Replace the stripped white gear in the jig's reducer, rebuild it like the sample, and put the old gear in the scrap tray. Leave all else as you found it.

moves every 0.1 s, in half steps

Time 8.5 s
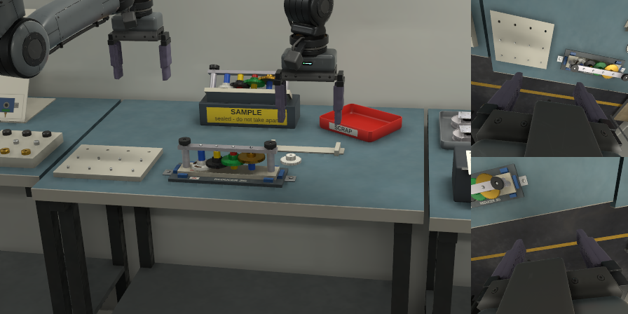C523 R528628594500600500598500479094e587534557 L445619642500600500598500479094e404579563

hold
B505499500
B518495500
B532491500
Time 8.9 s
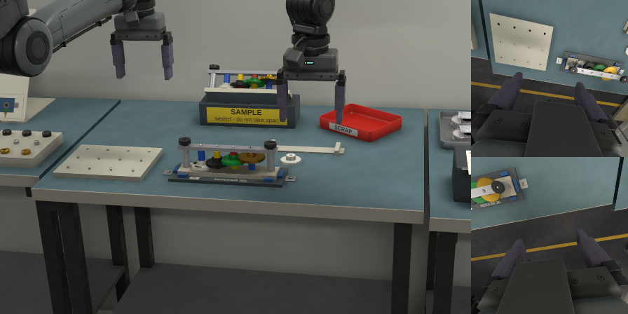C523 R530628597500600500598500479094e588534560 L447619646500600500598500479094e406579566

B541489499
B539489499
B528492500
B512497500
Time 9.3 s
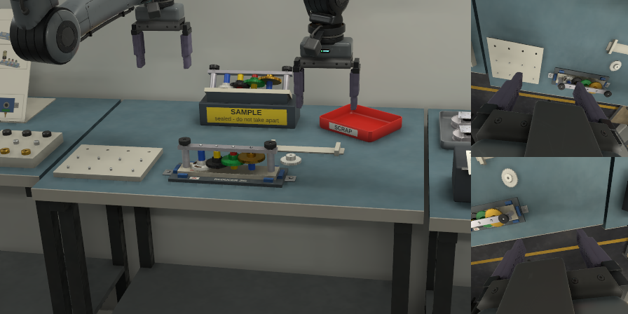C523 R538628612500600500598500479094e596534574 L455619661500600500598500479094e414579580

hold
hold
hold
hold
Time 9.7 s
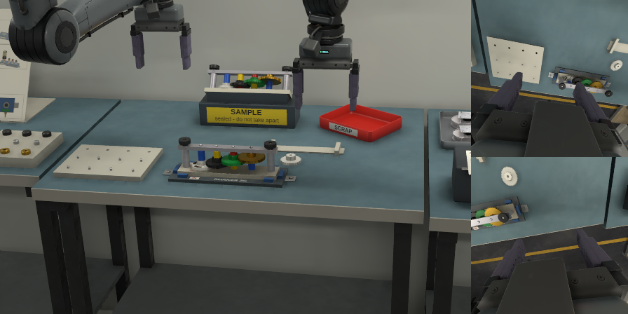C523 R538628611500600500598500479094e596534574 L455619660500600500598500479094e414579581

hold
hold
hold
hold
Le513500494
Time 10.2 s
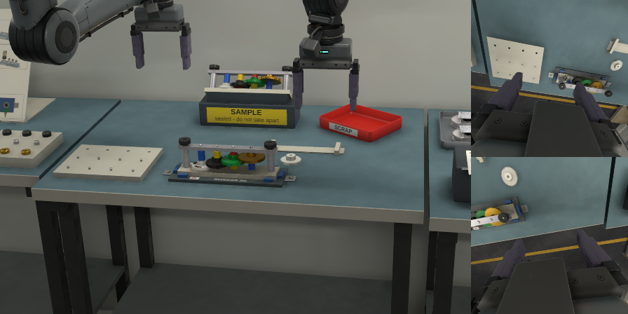C523 R538628611500600500598500479094e596534574 L455619660500600500598500479094e414579581

R497502502502500499460 L501502497500506500460
R490506506504500500460 L508510486500520500460
R476514515509500499460 L511520472500542500460
R459524525517500497500 L521538450500570500500
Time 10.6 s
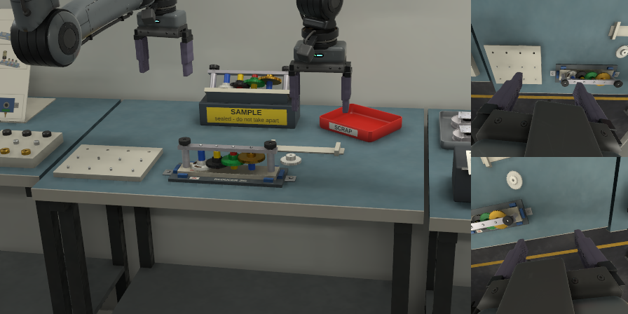C523 R534630614501600505598500479080e595535575 L457622656500600500590500456094e415579577

R441534538525500494460 L528550431500592500500
R431544544529500494465 L534558421500602500500
R426544548531500493500e451544523 L534560425500604500500
R429540546531500493500e452536525 L526560439499604498460
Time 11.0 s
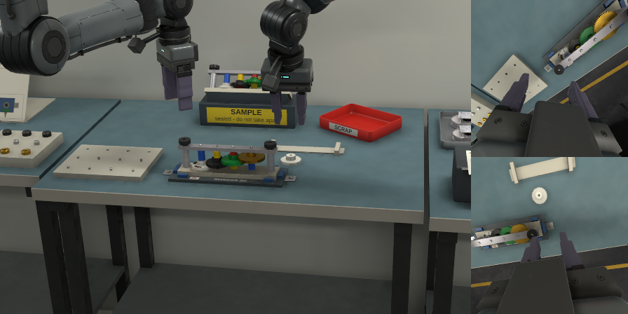C523 R519639624506596526598500479038e585545580 L464635639500600500533501406065e412580568

R440534539527500495500e460526522 L515558460499602498465
R460522527518500496500 L509556480500602500500
R477512516511500498500 L504548495500604500500
L501534502500604500500
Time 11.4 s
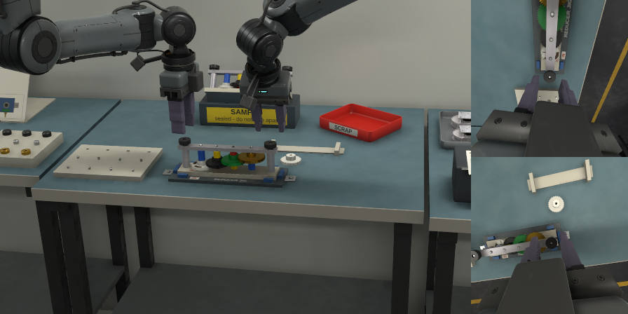C523 R511644629508592537598500478038e578549584 L465646636500600501455500411038e407580572

R499500503 L500522500499602498500
L500510500497602499500
L501502502500602500500
L501498502500602500500
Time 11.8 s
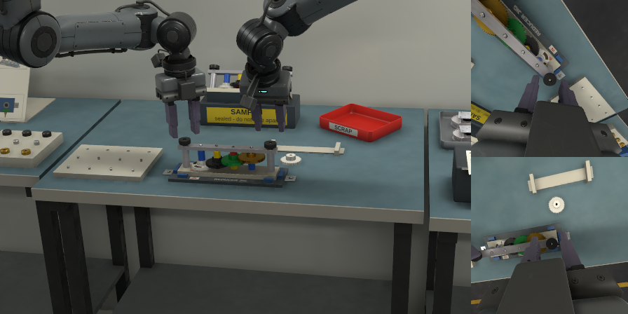C523 R511644629508592538598500478038e578549584 L465648636500600501405500469038e405579581

L498500501500604500500e492490545
L500500500500604500500e493492527
L500500500498602501500e498496515
L502500499498602501500e502498503
